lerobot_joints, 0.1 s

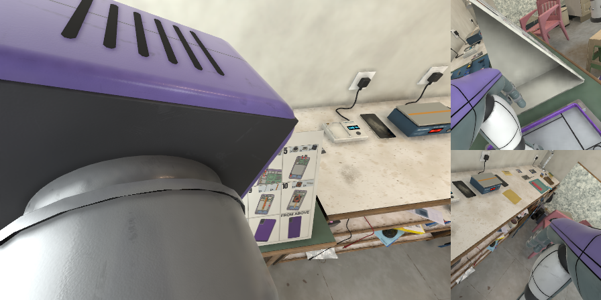R joints 123 25 -68 125 -97 111 -84, 355 -11 1265, 0 0 -100, 100 0 0, 96, tips 15 -12 123, 21 106 124, 4 106 125, -13 107 122. L joints -8 88 -119 109 75 87 -24, -106 350 900, 6 -20 -98, -97 21 -10, 42, tips 15 -8 125, 15 -87 125, 6 -44 74, -10 -40 66. Torso joints 507. Base. Head 70 50. Camera 66 73 1398, 22 61 -76, 94 -34 0
{"right_j1.pos": 122.7, "right_j2.pos": 24.8, "right_j3.pos": -68.2, "right_j4.pos": 125.1, "right_j5.pos": -97.1, "right_j6.pos": 110.6, "right_j7.pos": -84.2, "right_grip.pos": 100, "right_thumb_x.pos": 14.9, "right_thumb_y.pos": -12.0, "right_thumb_z.pos": 123.1, "right_index_x.pos": 21.1, "right_index_y.pos": 105.6, "right_index_z.pos": 124.2, "right_middle_x.pos": 4.0, "right_middle_y.pos": 106.2, "right_middle_z.pos": 125.3, "right_ring_x.pos": -12.5, "right_ring_y.pos": 106.7, "right_ring_z.pos": 121.6, "left_j1.pos": -7.7, "left_j2.pos": 87.6, "left_j3.pos": -119.0, "left_j4.pos": 109.3, "left_j5.pos": 74.6, "left_j6.pos": 87.1, "left_j7.pos": -24.5, "left_grip.pos": 44, "left_thumb_x.pos": 15.3, "left_thumb_y.pos": -8.3, "left_thumb_z.pos": 124.5, "left_index_x.pos": 14.9, "left_index_y.pos": -86.6, "left_index_z.pos": 125.3, "left_middle_x.pos": 6.3, "left_middle_y.pos": -43.6, "left_middle_z.pos": 73.9, "left_ring_x.pos": -10.0, "left_ring_y.pos": -40.5, "left_ring_z.pos": 65.9, "t1.pos": 506.8, "forward.pos": 0.0, "left.pos": 0.0, "turn_left.pos": 0.0, "pan.pos": 70.2, "tilt.pos": 49.7}

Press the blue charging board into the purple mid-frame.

{"right_j1.pos": 122.7, "right_j2.pos": 24.8, "right_j3.pos": -68.2, "right_j4.pos": 125.1, "right_j5.pos": -97.1, "right_j6.pos": 110.6, "right_j7.pos": -84.2, "right_grip.pos": 100, "right_thumb_x.pos": 14.9, "right_thumb_y.pos": -11.9, "right_thumb_z.pos": 123.1, "right_index_x.pos": 21.1, "right_index_y.pos": 105.6, "right_index_z.pos": 124.3, "right_middle_x.pos": 3.9, "right_middle_y.pos": 106.2, "right_middle_z.pos": 125.3, "right_ring_x.pos": -12.6, "right_ring_y.pos": 106.7, "right_ring_z.pos": 121.6, "left_j1.pos": -7.2, "left_j2.pos": 86.8, "left_j3.pos": -118.5, "left_j4.pos": 107.8, "left_j5.pos": 74.0, "left_j6.pos": 87.2, "left_j7.pos": -22.7, "left_grip.pos": 38, "left_thumb_x.pos": 15.3, "left_thumb_y.pos": -10.7, "left_thumb_z.pos": 124.5, "left_index_x.pos": 14.9, "left_index_y.pos": -83.0, "left_index_z.pos": 125.3, "left_middle_x.pos": 6.3, "left_middle_y.pos": -43.4, "left_middle_z.pos": 73.4, "left_ring_x.pos": -10.0, "left_ring_y.pos": -40.8, "left_ring_z.pos": 65.8, "t1.pos": 506.8, "forward.pos": 0.0, "left.pos": -0.1, "turn_left.pos": 0.0, "pan.pos": 70.2, "tilt.pos": 49.7}
